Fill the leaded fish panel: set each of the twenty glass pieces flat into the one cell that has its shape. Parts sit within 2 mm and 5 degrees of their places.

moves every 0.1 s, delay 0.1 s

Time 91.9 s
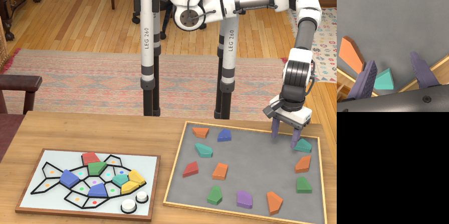C537 R590723516499600500427499568054e604645602

R538505511
R524504506500501500500
R512503503
R505502501
hold
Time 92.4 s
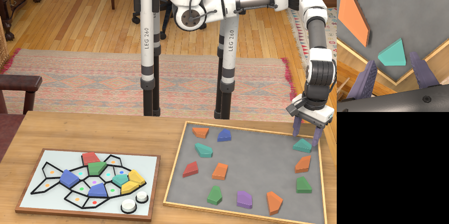C537 R602724519499600500428499569054e605647607

hold
hold
R499503499500500499500
R499507499
R500510499500501499500
R500511499
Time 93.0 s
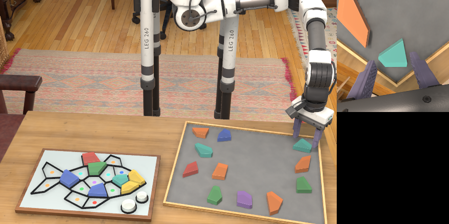C537 R602727519501600500428500569054e605648606

R500510499
R500509500
hold
hold
hold
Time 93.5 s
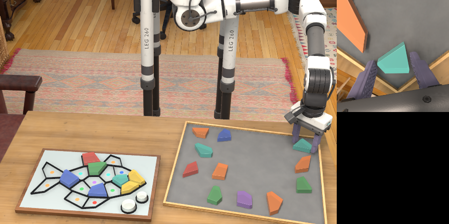C537 R602730519501600500428501570054e605650606

R500500500500500500484
hold
hold
hold
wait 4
R500494500
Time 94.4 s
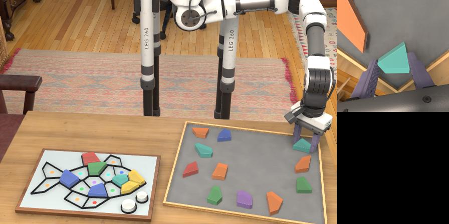C537 R602731519501600500428501570046e605650606

R499488500
R496481499
R491477498
R479479496500501500500e498491496
R465484494500502500500
